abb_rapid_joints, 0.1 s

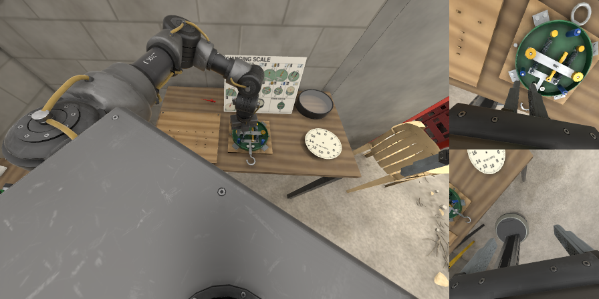R joints -32 146 36 127 -52 28 170, 422 -301 408, 0 0 -100, 0 -100 0, 110. L joints 82 27 -108 101 -70 -11 28, 480 195 111, 1 0 -100, 69 -72 0, 18. Torso joints 898. Base. Head 34 63. Camera 102 35 725, 37 26 -89, 56 -83 0
T_ROB_R: MoveAbsJ [-32.0,145.5,36.2,127.4,-52.5,27.9,170.1], vmax, fine, tool0;
T_ROB_R: g_MoveTo 110.0;
T_ROB_L: MoveAbsJ [82.5,26.7,-108.3,101.3,-69.9,-11.1,27.8], vmax, fine, tool0;
T_ROB_L: g_MoveTo 17.6;
Set_torso [897.8];
Set_base [0.0,0.0,0.0];
Set_head [34.3,63.1];

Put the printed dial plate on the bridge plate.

T_ROB_R: MoveAbsJ [-32.4,145.7,36.1,126.7,-52.4,28.0,169.6], vmax, fine, tool0;
T_ROB_L: MoveAbsJ [82.4,26.5,-108.3,100.5,-69.8,-10.8,27.1], vmax, fine, tool0;
Set_base [4.4,0.0,0.0];
Set_head [34.3,63.0];
